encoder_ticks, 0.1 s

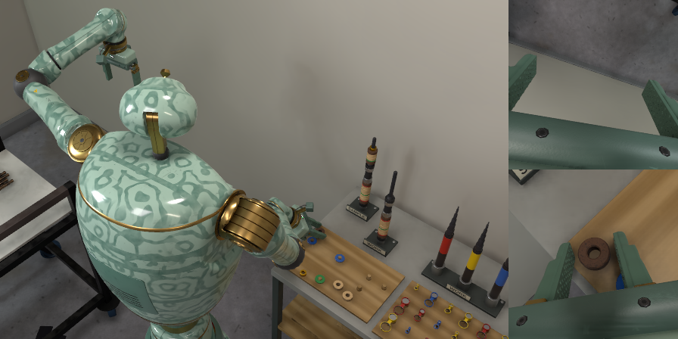R joints 31 5 -56 55 2 -89 -52, 518 -192 26, 55 -53 -65, -69 -72 2, 42. L joints 124 80 -100 103 153 -139 78, 372 459 478, 0 0 -100, 0 100 0, 110. Torso joints 432. Base. Camera -656 -718 1536, 60 40 -69, 55 -84 -1
2403,2109,1406,2679,2066,1037,1461,42,3460,2962,910,3224,3794,462,2932,110,432,0,0,2048

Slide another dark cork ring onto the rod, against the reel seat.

2404,2108,1405,2675,2065,1039,1461,22,3460,2962,910,3224,3794,462,2933,110,432,0,0,2048
